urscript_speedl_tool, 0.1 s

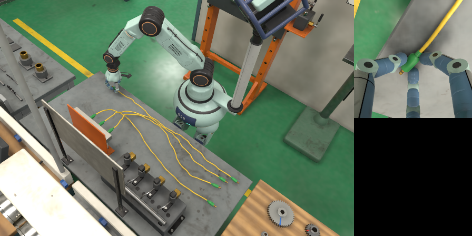R -252 1252 1194, -1 100 0, -55 0 -84, 20, tips 0 -18 147, 16 10 147, -13 8 147. Base. Camera 2117, 8 78 62, 100 -10 0

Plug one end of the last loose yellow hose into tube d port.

speedl(in_tool([0.006, 0.001, -0.054, 0.02, 0.03, -0.18]), a=5)
rq_move(255)
set_thumb([0.000, 0.026, -0.011])
set_index([-0.026, -0.015, -0.016])
set_middle([0.025, -0.018, -0.013])
set_base([0.000, 0.000, 0.00])
